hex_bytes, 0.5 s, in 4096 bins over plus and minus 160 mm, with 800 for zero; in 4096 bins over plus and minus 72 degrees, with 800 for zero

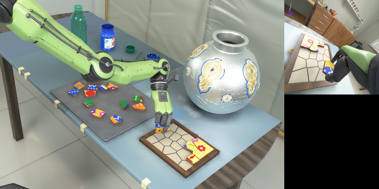R 143 863 1015, -6 99 -14, 24 -12 -96, 29, tips 15 16 124, 15 75 125, 6 45 63, -10 42 56. Base. Camera 932, 5 58 81, 100 -8 0

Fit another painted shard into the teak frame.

A9BC6289173A8CB547DB4800800800800800800800800800800800800800800800
